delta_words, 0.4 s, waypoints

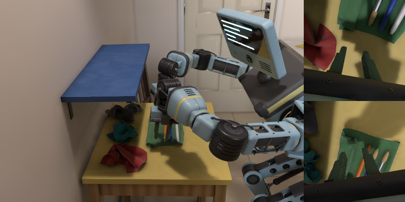R 8 643 1244, -21 98 0, 89 19 41, 33. L 10 641 999, -16 99 0, 99 16 3, 34. Base. Camera 715, -2 44 90, 100 5 0

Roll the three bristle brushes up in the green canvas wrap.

R left 9 down 16 near 17 tipnear 5 cw 24 close 3 L left 20 down 18 away 43 cw 4 tipleft 3 close 3 B500500500
